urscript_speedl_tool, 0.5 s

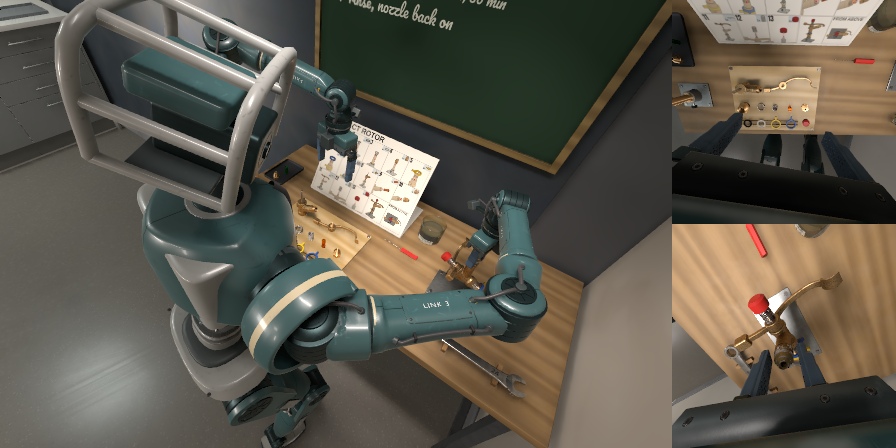R 428 671 513, 1 100 0, 81 -1 58, 35. L 33 549 734, -1 100 0, 65 1 -76, 110. Base. Camera 850, 5 73 68, 100 -7 0

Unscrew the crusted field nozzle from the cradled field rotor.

speedl(in_tool([0.000, 0.000, 0.000, 0.00, 0.01, 0.40]), a=5) # right
rq_move(255) # right
speedl(in_tool([0.000, 0.000, 0.000, 0.00, 0.00, 0.00]), a=5) # left
rq_move(0) # left
set_base([0.000, 0.000, 0.000])
